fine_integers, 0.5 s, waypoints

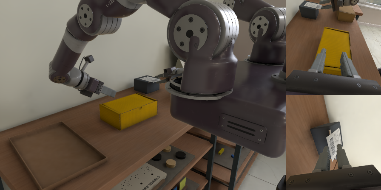R 658 -343 88, 93 5 -36, 36 2 93, 22. L 538 84 141, 0 -85 -52, -100 -1 1, 40. Base. Camera -161 549 428, 69 -64 -34, -68 -73 0
65826,-34290,8803,14370,15226,10462,2200,53751,8381,14082,16126,-15889,8850,4040,0,0,0

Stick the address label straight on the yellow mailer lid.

66425,-34184,8800,14391,15231,10449,0,53704,8392,14099,16115,-15893,8859,4040,-2,1,0
